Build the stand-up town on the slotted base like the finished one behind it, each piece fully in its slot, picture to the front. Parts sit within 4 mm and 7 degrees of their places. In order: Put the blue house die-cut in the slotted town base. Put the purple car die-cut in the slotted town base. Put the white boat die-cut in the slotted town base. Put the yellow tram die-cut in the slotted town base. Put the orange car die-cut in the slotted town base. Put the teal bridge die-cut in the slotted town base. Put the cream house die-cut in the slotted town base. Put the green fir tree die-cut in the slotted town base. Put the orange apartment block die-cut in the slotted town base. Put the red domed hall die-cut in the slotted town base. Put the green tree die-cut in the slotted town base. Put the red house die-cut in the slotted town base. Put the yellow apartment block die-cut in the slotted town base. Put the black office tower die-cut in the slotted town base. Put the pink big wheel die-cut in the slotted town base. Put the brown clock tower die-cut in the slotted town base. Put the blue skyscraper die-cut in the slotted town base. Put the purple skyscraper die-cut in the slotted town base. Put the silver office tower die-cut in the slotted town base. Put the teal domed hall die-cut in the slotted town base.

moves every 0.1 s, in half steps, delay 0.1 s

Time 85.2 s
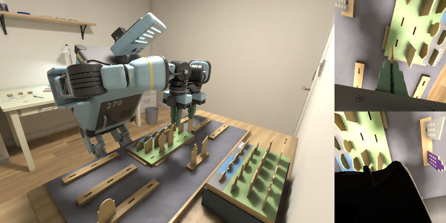C521 R515569400499600499575500434014e445521372 L530575433500600500424499565002e554527505

R555508423 L484516496
R553512429e532512528 L494514500
R543520442e526512526
R533524457e521514522 L502502501
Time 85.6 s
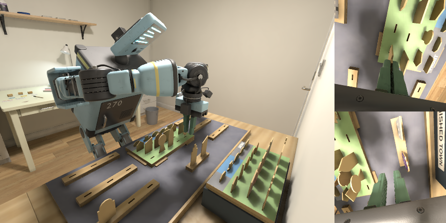C521 R526571384499600500575500434014e451525377 L527579433499600500424499565002e554529504

R519524475
R506518491
R503510499
hold
